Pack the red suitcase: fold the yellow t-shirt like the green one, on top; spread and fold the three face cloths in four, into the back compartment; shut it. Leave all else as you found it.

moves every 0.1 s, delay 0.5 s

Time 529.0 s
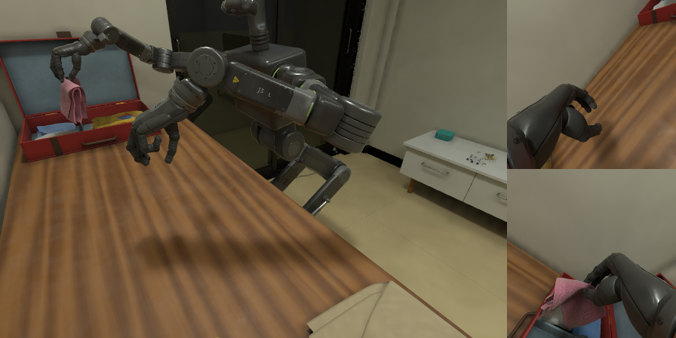C530 R334553498469593478424462447005t516532625i522552626m504552626r487548622l472549609e399552585 L448569381490599498598510519030t515476625i524431625m506431625r490460566l479461559e550551384

R479504515e499498496
R490501508500499501500
hold
R501498500
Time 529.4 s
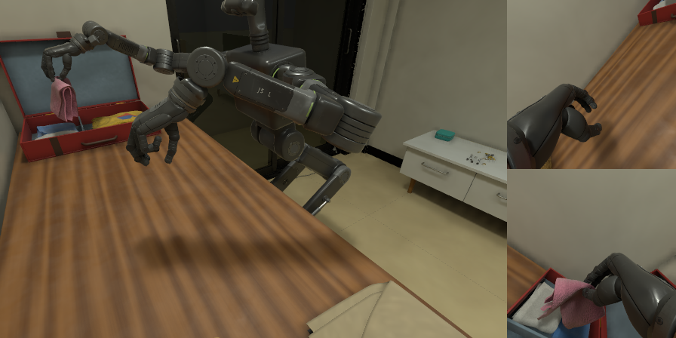C530 R320555508468592476426460445005t516532625i522552626m504552626r488548622l472549609e400553586 L448569381490599498598510519030t515476625i524431625m506431625r490460566l479461559e550551384

hold
hold
hold
hold
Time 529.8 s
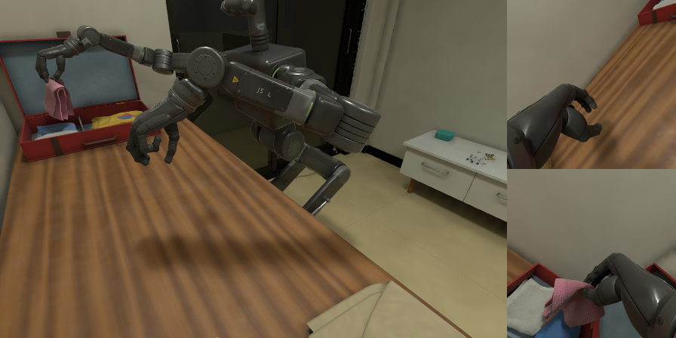C530 R310557514468591475427459445005t516532625i522553626m504552626r487548622l472549609e399553585 L448569381490599498598510519030t515476625i524431625m506431625r490460566l479461559e550551384

R502498500
hold
hold
hold
